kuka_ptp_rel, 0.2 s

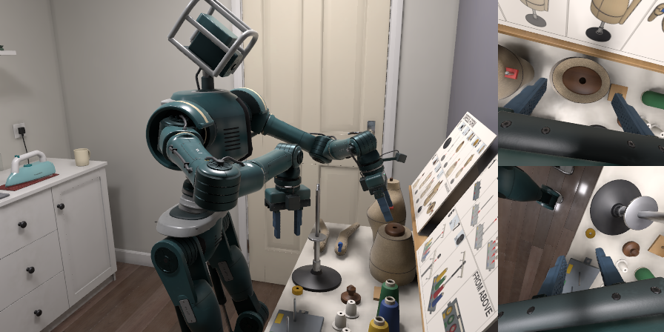R joints 78 49 -88 131 -100 90 -46, 320 -152 981, -1 0 -100, 78 63 -1, 46. L joints 62 16 -61 87 -139 96 59, 563 59 994, 38 3 -92, 5 -100 -1, 102. Torso joints 463. Base. Camera 607 -1141 1437, -36 90 -26, 93 36 -2

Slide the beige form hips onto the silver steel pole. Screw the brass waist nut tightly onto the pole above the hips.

R: PTP_REL {A1 -0.95, A2 1.53, A3 -3.70, A4 -0.63, A5 -3.49, A6 -3.74, A7 -21.55}
L: PTP_REL {A1 -0.04, A2 0.00, A3 -0.04, A4 0.05, A5 -0.05, A6 -0.01, A7 0.05}
